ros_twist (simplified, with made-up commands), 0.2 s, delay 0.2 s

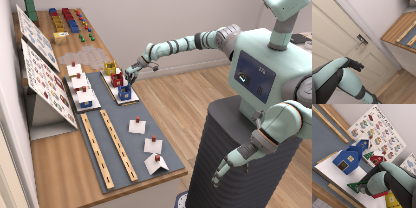R 378 -496 61, 13 -2 -99, 99 -11 13, 0, tips 12 32 105, 14 45 106, 5 37 54. L 405 315 285, 0 0 -100, -100 0 0, 81, tips 13 10 103, 18 -89 104, 3 -90 105. Base. Camera 813 634 849, -37 -70 -60, -91 41 8

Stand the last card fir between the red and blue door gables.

right_twist: {linear: {x: 0.000, y: 0.000, z: 0.000}, angular: {x: 0.00, y: 0.00, z: 0.00}}
right_gripper: {position: 0.006}
right_thumb: {thumb_x: -0.002, thumb_y: -0.035, thumb_z: 0.000}
right_index: {index_x: -0.007, index_y: 0.037, index_z: -0.005}
right_middle: {middle_x: 0.000, middle_y: -0.003, middle_z: 0.010}
left_twist: {linear: {x: 0.000, y: 0.000, z: 0.000}, angular: {x: 0.00, y: 0.00, z: 0.00}}
left_gripper: {position: 0.081}
left_thumb: {thumb_x: 0.000, thumb_y: 0.000, thumb_z: 0.000}
left_index: {index_x: 0.000, index_y: 0.000, index_z: 0.000}
left_middle: {middle_x: 0.000, middle_y: 0.000, middle_z: 0.000}
cmd_vel: {linear: {x: 0.000, y: 0.000}, angular: {z: 0.00}}
